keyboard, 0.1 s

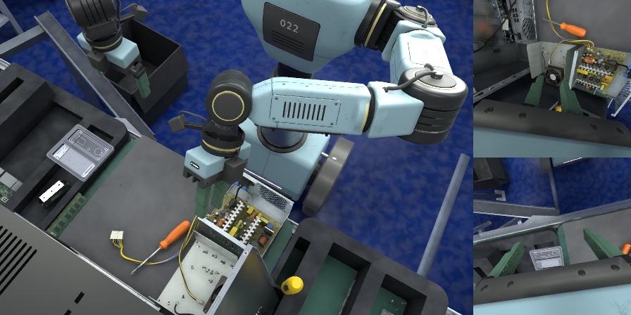R -249 666 527, 0 100 0, 86 0 -51, 110. L -48 640 228, -19 83 -53, 62 51 59, 31. Camera 1633, 0 89 45, 100 0 0

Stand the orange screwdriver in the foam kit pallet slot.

L> a9 f3 w2 e6 l3
